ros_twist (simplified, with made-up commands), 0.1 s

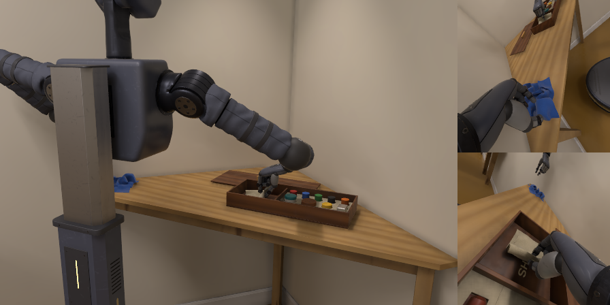R 491 -303 37, 1 17 -99, 4 98 17, 0, tips 15 42 122, 16 57 124, 6 45 63, -10 43 56, -22 41 51. L 326 391 123, 0 0 -100, -61 79 1, 17, tips 15 -25 125, 15 -69 125, 6 -43 75, -10 -40 66, -21 -39 60. Base. Camera -895 -743 550, 89 38 -24, 40 -92 1

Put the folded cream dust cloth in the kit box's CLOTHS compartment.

right_twist: {linear: {x: 0.001, y: -0.005, z: -0.022}, angular: {x: 0.08, y: 0.01, z: 0.00}}
right_gripper: {position: 0.000}
right_thumb: {thumb_x: 0.000, thumb_y: 0.000, thumb_z: 0.000}
right_index: {index_x: 0.000, index_y: 0.000, index_z: 0.000}
right_middle: {middle_x: 0.000, middle_y: 0.000, middle_z: 0.000}
right_ring: {ring_x: 0.000, ring_y: 0.000, ring_z: 0.000}
right_little: {little_x: 0.000, little_y: 0.000, little_z: 0.000}
left_twist: {linear: {x: 0.000, y: 0.000, z: 0.000}, angular: {x: 0.00, y: 0.00, z: 0.00}}
left_gripper: {position: 0.017}
left_thumb: {thumb_x: 0.000, thumb_y: 0.000, thumb_z: 0.000}
left_index: {index_x: 0.000, index_y: 0.000, index_z: 0.000}
left_middle: {middle_x: 0.000, middle_y: 0.000, middle_z: 0.000}
left_ring: {ring_x: 0.000, ring_y: 0.000, ring_z: 0.000}
left_little: {little_x: 0.000, little_y: 0.000, little_z: 0.000}
cmd_vel: {linear: {x: 0.000, y: 0.000}, angular: {z: 0.00}}
